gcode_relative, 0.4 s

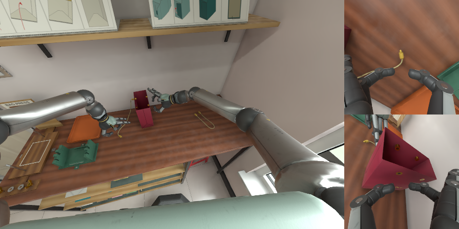R 709 76 172, 29 83 -47, 73 12 67, 27, tips 0 -23 129, 23 100 131, 0 22 131, -23 100 131. L 579 336 65, 5 -5 -100, -69 72 -8, 26, tips 0 23 129, 23 -102 130, 0 -21 131, -23 -102 130. Base. Camera 135 -6 723, 65 -6 -76, -9 -100 0

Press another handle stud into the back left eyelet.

T1 G91 G1 X-0.2 Y-0.2 Z0.2 A0.0 B0.0 C0.0 S27.6
T2 G91 G1 X0.6 Y-1.3 Z-11.3 A0.0 B0.4 C-0.3 S26.5
